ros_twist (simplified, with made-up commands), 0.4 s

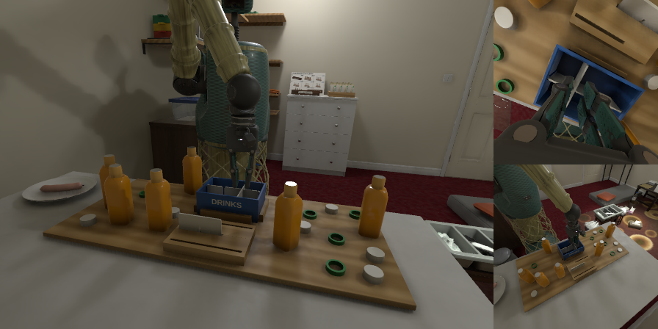R 724 14 111, 1 0 -100, -13 -99 0, 20. Camera 1374 -22 373, -95 7 -32, 7 100 3

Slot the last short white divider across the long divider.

twist: {linear: {x: 0.045, y: -0.032, z: 0.020}, angular: {x: 0.00, y: 0.00, z: 0.64}}
gripper: {position: 0.038}
